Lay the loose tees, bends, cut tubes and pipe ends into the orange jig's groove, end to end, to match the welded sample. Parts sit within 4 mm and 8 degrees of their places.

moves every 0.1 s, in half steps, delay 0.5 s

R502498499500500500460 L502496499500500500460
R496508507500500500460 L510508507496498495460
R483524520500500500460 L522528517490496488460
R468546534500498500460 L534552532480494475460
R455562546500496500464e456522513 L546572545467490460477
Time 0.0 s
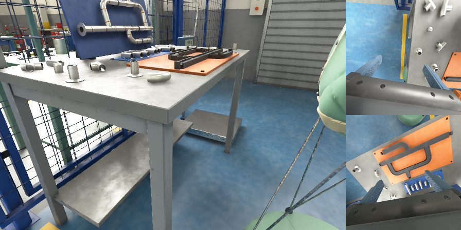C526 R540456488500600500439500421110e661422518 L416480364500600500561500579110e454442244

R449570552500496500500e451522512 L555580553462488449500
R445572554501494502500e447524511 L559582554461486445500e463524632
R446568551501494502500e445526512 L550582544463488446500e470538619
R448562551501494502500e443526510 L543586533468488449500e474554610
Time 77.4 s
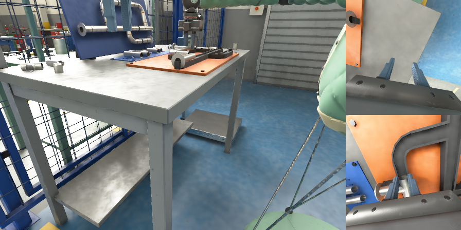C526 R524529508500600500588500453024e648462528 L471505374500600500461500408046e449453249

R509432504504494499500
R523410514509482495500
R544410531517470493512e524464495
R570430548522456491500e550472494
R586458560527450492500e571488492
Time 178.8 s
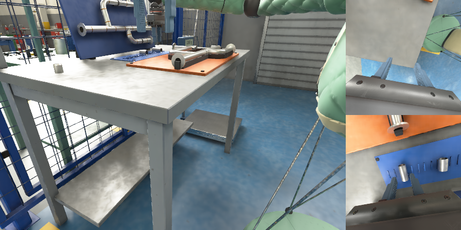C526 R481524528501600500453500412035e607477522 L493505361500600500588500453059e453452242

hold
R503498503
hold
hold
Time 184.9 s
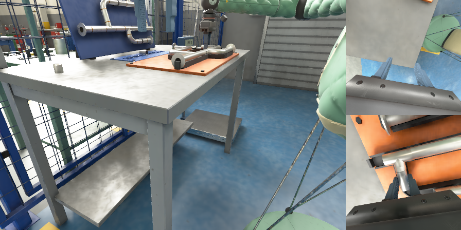C526 R548530519501600500453500412024e674479526 L493505361500600500588500453059e453452242

R501498498
R501484498
R501460498
R488438495
R466424491
R440432486e425480514
R415452481e400484515
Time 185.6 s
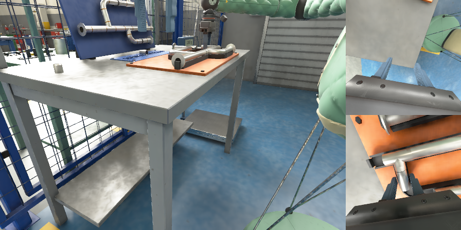C526 R548530519501600500453500412034e673479526 L493505361500600500588500453059e453452242

R402470479e386490510
R400486477e385496506
R397492476
R399496475
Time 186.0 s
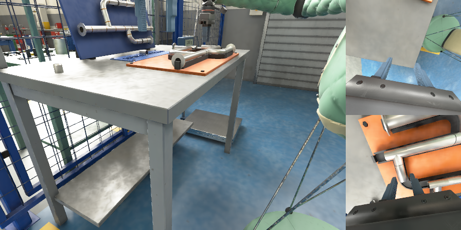C526 R543517517500600500453500412034e666475528 L494505361500600500588500453059e453452242

R398496478
R400498479501502502500
R398498478
R400498479
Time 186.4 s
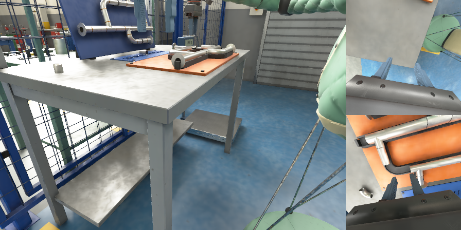C526 R523512513501600500453500412034e644474529 L493505362500600500588500453059e453452242

R400502477
R400508479e389502470
R403520480e394504466
R410534483
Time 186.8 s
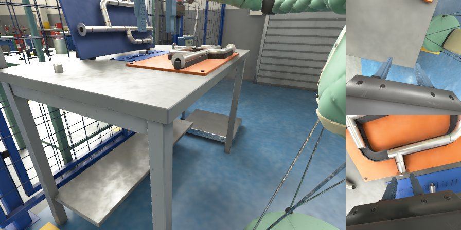C526 R503512508501600500453500412034e627474527 L493505361500600500588500453059e453452242

R431548485
R460554493
R487540498
hold
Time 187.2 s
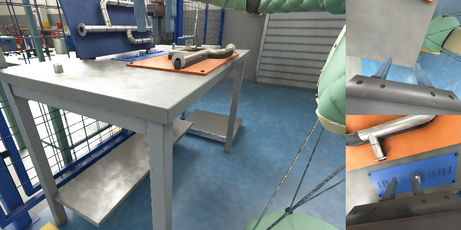C526 R482514503501600500452500412034e606473522 L493505361500600500588500453059e453452242

R502500499
hold
hold
hold
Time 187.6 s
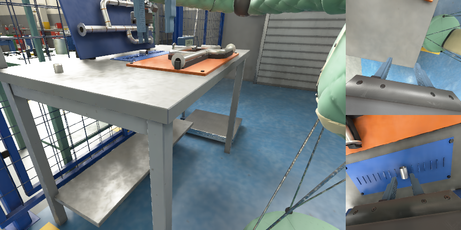C526 R466523500501600500452500412034e592476516 L493505361500600500588500453059e453452242

hold
R505498503
hold
hold
